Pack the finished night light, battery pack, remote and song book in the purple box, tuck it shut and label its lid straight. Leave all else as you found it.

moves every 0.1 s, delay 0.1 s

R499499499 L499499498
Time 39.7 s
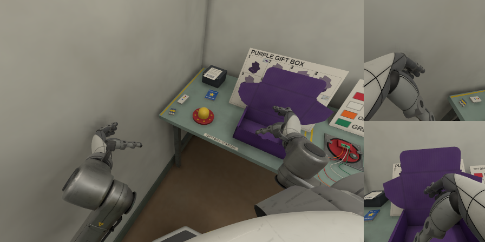C549 R584620355472567569570465563104t509490633i525612635m507613635r489613631e630604233 L452613333545558568582502443104t509510633i525388635m506387635r489387631e413641228 E479550

B500499497
B501495490
R500498498 L500499499 B502489479
B503484468
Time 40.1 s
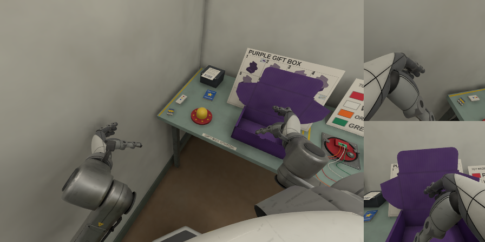C549 R585620356472567569570465563104t509490633i525612635m507613635r489613631e631604234 L452613333545558568582502443104t509510633i525388635m506387635r489387631e414641227 E479550

B503479457
B503474448
B504470440
B504466432
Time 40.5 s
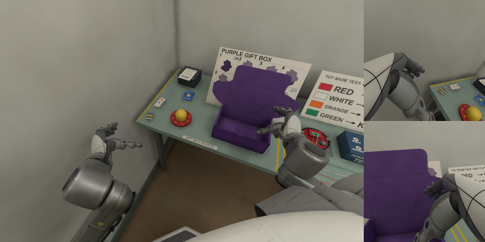C549 R584620355472567569570465563104t509490633i525612635m507613635r489613631e631604233 L452613333545558568582502443104t509510633i525388635m506387635r489387631e414641228 E479550

B504463426
B504460421
B505459418
B505458416
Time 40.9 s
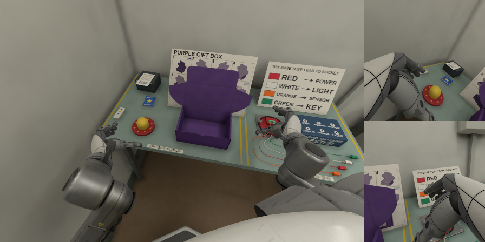C549 R584620355472567568570465563104t509490633i525612635m507613635r489613631e631604233 L452613333545558568582502443104t509510633i525388635m506387635r489387631e414641228 E479550

B504458415
B504459416
R500499498 B504460420
B504462424
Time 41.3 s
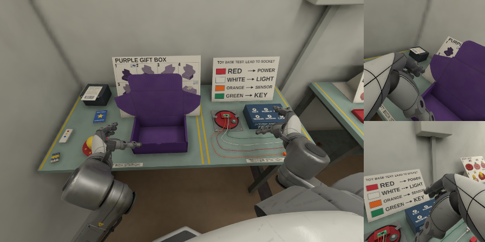C549 R584620355471567568570466563104t509490633i525612635m507613635r489613631e628604235 L452613332545558568582502443104t509510633i525388635m506387635r489387631e411641224 E479550

B504465429
B504469436
B504472445
B503477454
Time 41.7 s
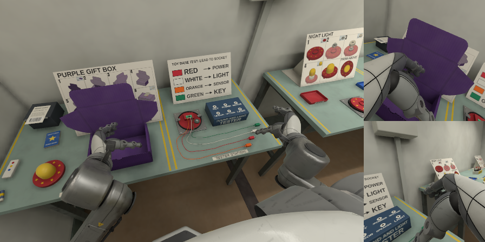C549 R584620355471567568570466563104t509490633i525612635m507613635r489613631e630604233 L452613332545558568582502443104t509510633i525388635m506387635r489387631e413641227 E479550

B503482463
B502488474
B501493485
hold
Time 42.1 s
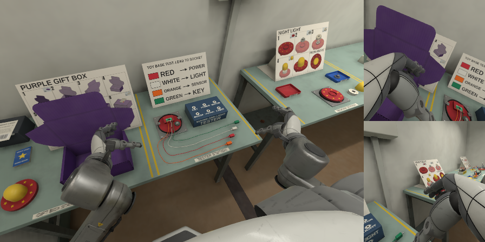C549 R584620355471567568570466563104t509490633i525612635m507613635r489613631e629604233 L452613332545558568582502443104t509510633i525388635m506387635r489387631e412641227 E479550

hold
hold
hold
hold
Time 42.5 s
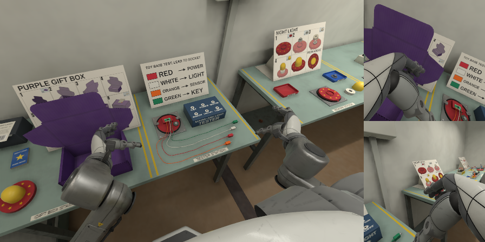C549 R584620355472567569570465563104t509490633i525612635m507613635r489613631e631604233 L452613333545558568582502443104t509510633i525388635m506387635r489387631e413641228 E479550

E506500
E527498
E559496
E594493
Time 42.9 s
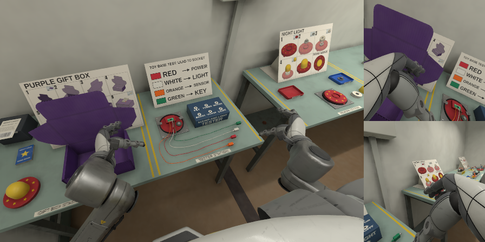C549 R595620348477567571575465557104t509490633i525612635m507613635r489613631e630604222 L461613336551558564577502436104t509510633i525388635m506387635r489387631e413641235 E484549

E623491
E638490
E639490
E623491
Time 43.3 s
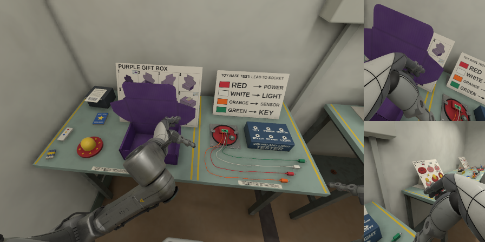C547 R636621294511567573592465518104t509490633i525612635m507613635r489613631e613605165 L511613342574558535541502409104t509510633i525388635m506387635r489387631e424642272 E510547

E594493
E557496
hold
hold
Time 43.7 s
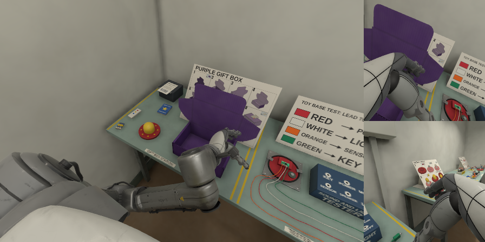C545 R650621236538567564592465481104t509490633i525612635m507613635r489613631e579605127 L553614329581558504503502400104t509510633i525388635m506387635r489387631e446642298 E532546

hold
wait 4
Ri498500500m499491500r500498500
Ri496500500m498468493r499474500
Ri493500500m499444471r499442481
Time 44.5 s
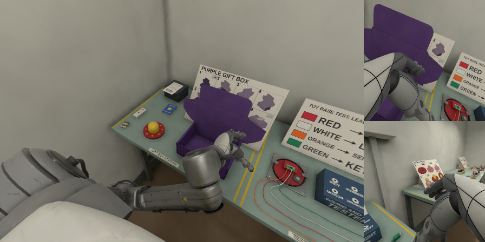C545 R650621234539567563592465480103t509490633i524612635m506607635r489611631e578605126 L554614329581558503502502400104t509510633i525388635m506387635r489387631e446642299 E533546

Ri494500500m501449453r500437454
Rm502470455r501462446
Ri498501500r502487464
Rm500497490
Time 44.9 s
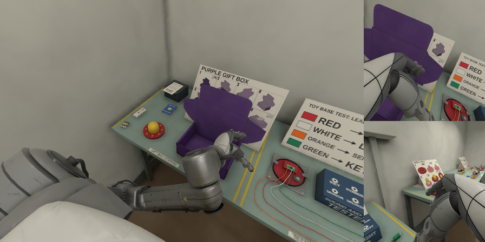C545 R650621234539567563592465480074t509490633i517612634m506549586r488544582e578605126 L554614329581558503502502400104t509510633i525388635m506387635r489387631e446642299 E533546

Rm500499497r501499493
R497499503500499500500t501504501i500498501 L495500501500499500500t500498501i500502501m500502500r500502500
R490499516500496500500t501507501i500496501 L483503508499494501500t501495501i500506501m500506500r500506500
R483499531499493500500t502510501i500493501e518510515 L470506516498489503500t501492500i500509500m500509500r500509500e487502491
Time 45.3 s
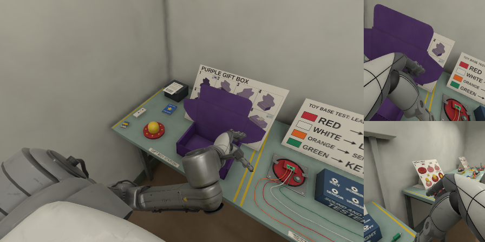C545 R649621235538567563592466481070t509492634i516610635m506547580r490543572e579606127 L553614329581558504503502400104t509509633i525389635m506389635r489388631e445642298 E533546

R480502543498490500500t502510500i500491500e527512522 L461510523497486503500t502490500i500508499m500510500r500510500e481501491
R480506549498487501500t502509500i500490500e531512526 L458513527497485504500t502490500m500510500r500510500e478500491
R481508552498486502500t502509500i500490500e532511529 L457515528497484504500t502490500i500505499m500510500r500510500e478499491
R481507551498485502500t502510500i500490500e533509530 L458514528497484504500t501495500i500505500m500505500r500505500e480498492
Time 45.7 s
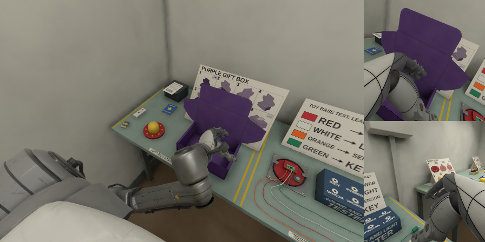C545 R641623254528569567594466496052t511505634i517598636m506547580r490543571e590612138 L538619339576562517522499403080t511497634i525400635m506401635r489401631e436642294 E533546

R480505550498485503500t502510500i500489500e534507532 L458513527497484504500t501496500i500506500m500504500r500504500e482499493
R479503550498485503500t502509500i500490500e534506534 L457513527497484504500t500496500i500503500e484499494
R477501550497484503500t502509500i500490500e535504537 L456511527497484504500t500488500i500506501m500504500e485498495
R476498550497484504500t502508500i500490500e535501540 L455509526497484505500t500498500i500503500m500501500e487498496
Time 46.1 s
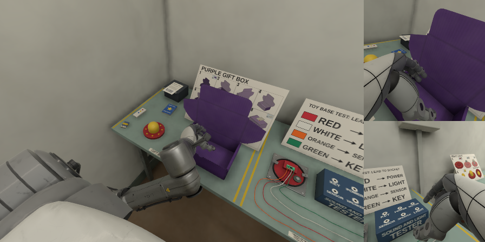C545 R633626275512571569594469516033t513516634i517585636m506547580r490543571e604616152 L520625351568567530543496410068t512490634i525406635m506406635r489406631e429641291 E533546

R475495548496484504500t501507500i499489500e535498542 L454507525497484505500t500503500i500501500e488497498
R474492546496485504500t501507500e534496544 L454506524497484505500i500498500m500499500e489497499
R471488545496485505500t502508500i500494499e533494547 L453505523497484505500e490497501
R470485544495485505500t500502500i501494499e532492549 L452504522497484505500i500499500e491497502
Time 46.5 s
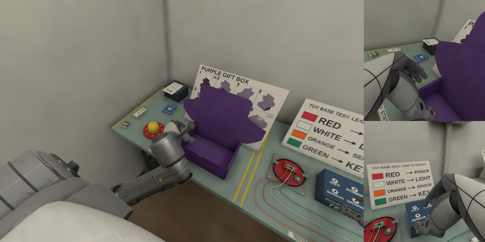C545 R622624295494575566590475537019t514525634i516574636m506547580r490543571e617615170 L501628362556572540562495421067t512490634i525407636m506407635r489406631e423640290 E533546

R468482541495485505500t501512497i503482496m500500498r500501498e530489551 L452503522497484504500e491496503
R466479538495485505500t500501500i500498500m500501500r500501500 L452502521497484504500e490496504
R464476535494485505500t500501500i499501500m500500501 L450502519497484505500e489495503
R463473533494485505500t500509498i500495498m500500499r500500499 L449502518497485505500e488495503
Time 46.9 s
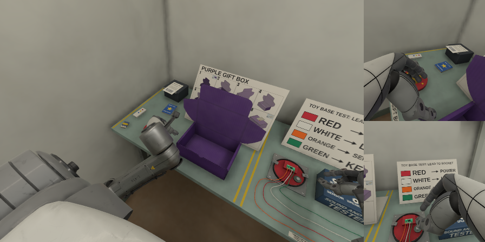C545 R608617311476578557581484556007t516532633i518564634m507547579r490544571e628611191 L481629371543577547578496437068t512491634i525407636m506407635r489406631e419638291 E533546

R462471531493486505500t500500501i499504501m500499500r500499500 L449503517497485504500e487494502
R463472529493486504500 L453506516497485504500e490495503
R467477528493486504500m500500501r500500501 L467511517498486504500
R475483524494488504500 L484516516498488504500
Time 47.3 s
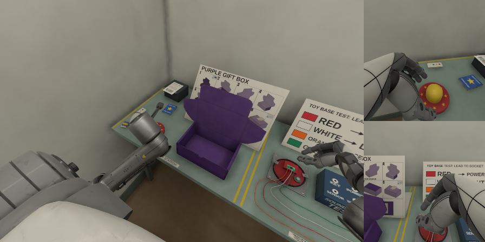C545 R593607323462581544570494572009t516533634i517568635m507547580r490543571e634603213 L461632378528581551589498454068t512491634i525407636m506407635r489406631e415636291 E533546

R486490514496493503500 L495512510498492503500
R496496504
hold
hold
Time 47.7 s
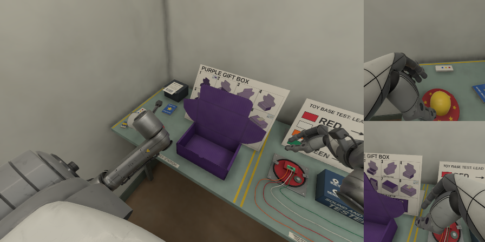C545 R587604328456582536563500577010t515532635i516569635m507547580r490544571e635600219 L458636382521583551593500463068t512491634i525407636m506407635r489406631e417637292 E533546

L500499499
hold
hold
L501499499
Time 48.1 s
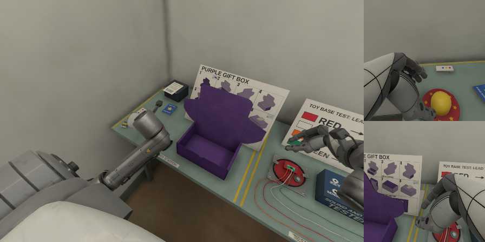C545 R588604328456582536563500577010t515532635i516569635m507547580r490544571e635600219 L459636382521583551593500463068t512491634i525407636m506407635r489406631e418637293 E533546

hold
hold
L500501501
L502509506
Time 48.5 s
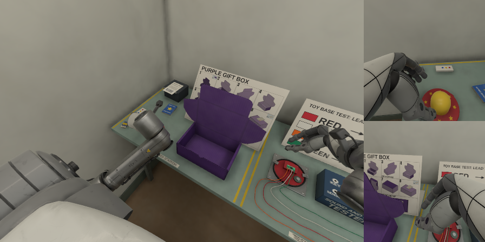C545 R588604328456582536563500577010t515532635i516569635m507547580r490544571e635600220 L459636382521583551593500463068t512491634i525407636m506407635r489406631e418637293 E533546

L505519511
L507524514e504501502
L507524515e504501503
L506521513e504501504
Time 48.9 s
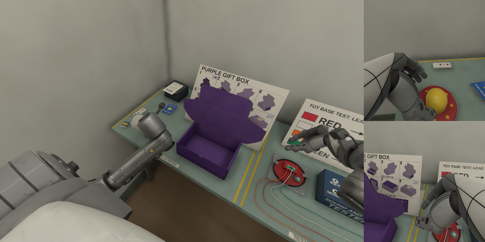C545 R588604328456582536563500577010t515532635i516569635m507547580r490544571e635600220 L461644387521583551593500463068t512491634i525407636m506407635r489406631e419637294 E533546

L505518510
L503513507
L502509505t500498500i500501500m500502500r500502500
L501505503t501495500i500505500m500505500r500505500
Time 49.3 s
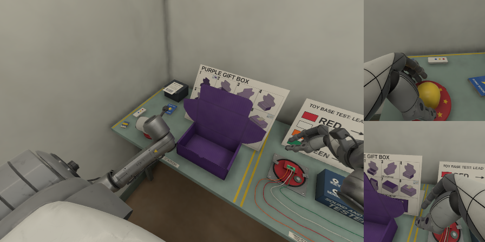C545 R588604328456582536563500577010t515532635i516569635m507547580r490544571e635600219 L463650391521583551593500463068t512491634i525407636m506407635r489406631e421638294 E533546

L501503502r500505500
Lt501495500i500505500m500505500r500505500
L500500499t501496500i500505500m500505500r500505500
Lt501496500i500505500m500505500r500505500
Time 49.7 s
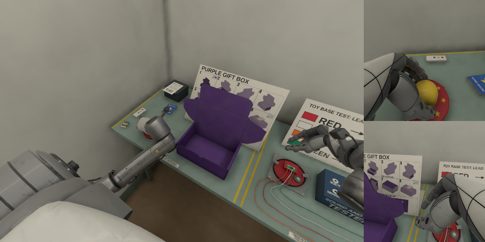C545 R588604328456582536563500577010t515532635i516569635m507547580r490544571e635600220 L464652392521583551593500463057t513486634i525412636m506413635r489412631e421638294 E533546

Lt501496500i500505500m500501500r500505500
Lt501496500i500505500m500499500r500505500
Lt500501500i500501500m500501500r500505500
Lt500493499i500504499m500503499
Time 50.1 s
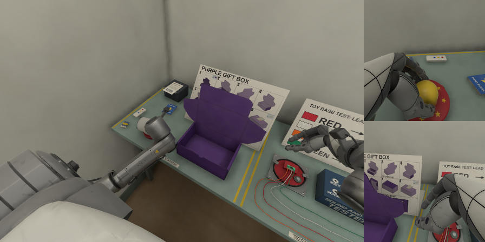C545 R588604328456582536563500577010t515532635i516569635m507547580r490544571e635600220 L464652392521583551593500463051t513483634i525417636m506414635r489419631e421638294 E533546

Lt501484498i499509499m500506499
L500495499t502478496i499512498m500507499
L500491499t501479496
L499485500t501478496i499513498m500509499r500502500
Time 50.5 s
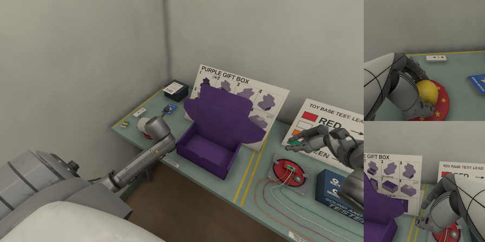C545 R588604328456582536563500577010t515532635i516569635m507547580r490544571e635600219 L464652392521583551593500463048t513481634i525418635m506416635r489421631e422638294 E533546

L499480500t501479496i499514498m500509498
L500474499t501479496e500496512
L500472499t501478496e500495514
L500480499t501478496
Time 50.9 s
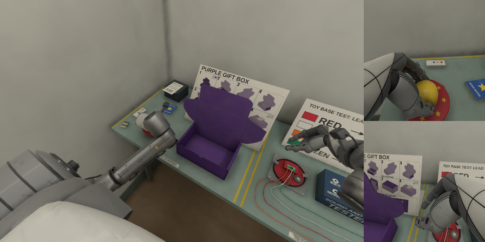C545 R588604328456582536563500577010t515532635i516569635m507547580r490544571e635600219 L463645392521583551593500463048t513481634i525419636m506416636r489423631e422637297 E533546

L500491499t501478495
Lt501478495
Lt501478495
Lt501478495
Lt501478495
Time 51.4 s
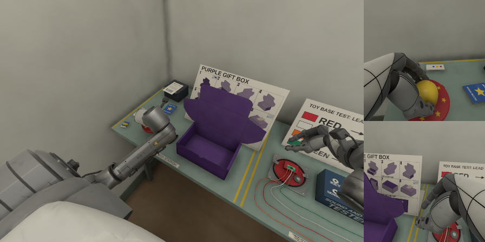C545 R588604328456582536563500577010t515532635i516569635m507547580r490544571e635600219 L463640392521583551593500463047t513481634i525419636m506416636r489423631e422636300 E533546

Lt501478495
L499498498t501478496
Lt501478496
Lt501478495
Lt501478495
Lt501478495
L505497496500504501500t501478495
L513493490500511502500t501478495
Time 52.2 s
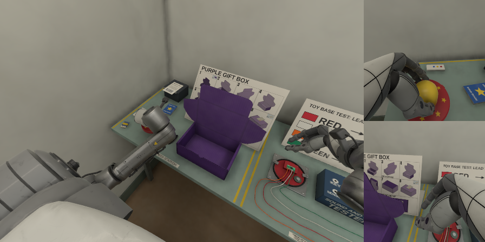C545 R588604328456582536563500577010t515532635i516569635m507547580r490544571e635600219 L463640392521583551593500463047t513481634i525419636m506416636r489423631e422636299 E533546

L520487484499517504500t501478496
L523481481499519504500t501478496e490494506
L526477480499519504500t501478495e492493510
L527476480499519504500t501478495e495493512
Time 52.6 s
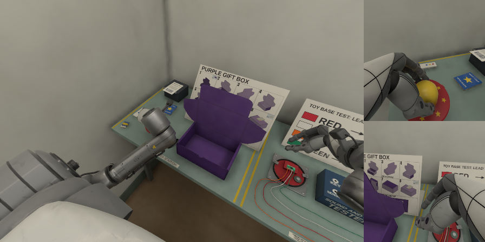C545 R588604328456582536563500577010t515532635i516569635m507547580r490544571e635600219 L471636386526585546583504445048t513481634i525419636m506416636r489423631e419635300 E533546

L528478481499520504500t501478495e498493514
L529480482499520504500t501478495e500494515
L530482482498520504500t501478496e504494516
L532483483498520503500t501478496e506494517
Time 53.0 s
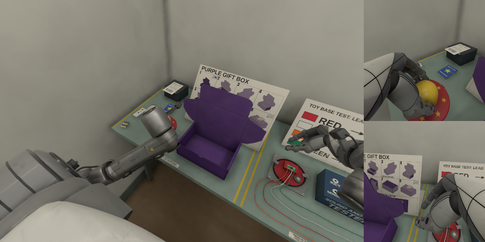C545 R588604328456582536563500577010t515532635i516569635m507547580r490544571e635600219 L484626378533588535562508422047t513481634i525419636m506416636r489423631e418632306 E533546

L533487484499519503500t501478495e507494518
L534490485499519503500t501478495
L535492485499520504500t501478495
L536494484499520504500t501478495
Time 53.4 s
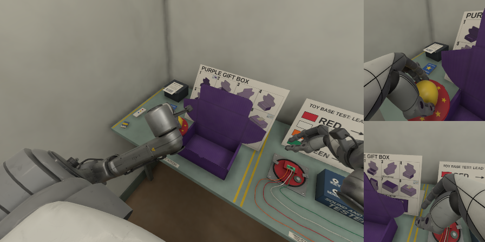C545 R588604328456582536563500577010t515532635i516569635m507547580r490544571e635600220 L496622372536590526542509410047t513481634i525419636m506416636r489423631e420630312 E533546

L536496484499520503500t501478496e512495516
L537498485498520503500t501478496e512494516
L536502485498520503500t501478496e512495514
L536507486498519503500t501478495e512496512
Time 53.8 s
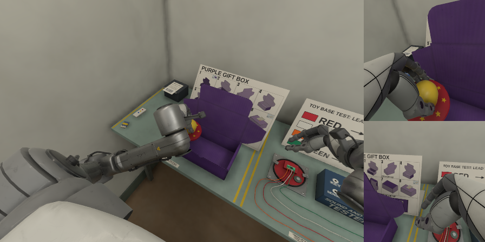C545 R588604328456582536563500577010t515532635i516569635m507547580r490544571e635600219 L513622364536592513511509401048t513481634i525419636m506416636r489423631e427628319 E533546

L529516488498519503500t501478495
L518527493498519503500t501478495
L508535497498520502500t501478495
L502537500498520502500t501478496
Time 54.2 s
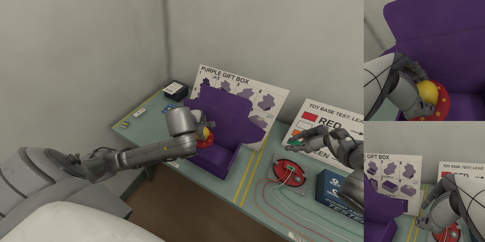C545 R587604328456582536563500577010t515532635i516569635m507547580r490544571e634600219 L522628360533594502488507401047t513481634i525419636m506416636r489423631e426627320 E533546

L500533501499519502500t501478496e475489501
L500527501499519503500t501478496
L500521501498518503500t501478495
L500516501498518502500t501478495
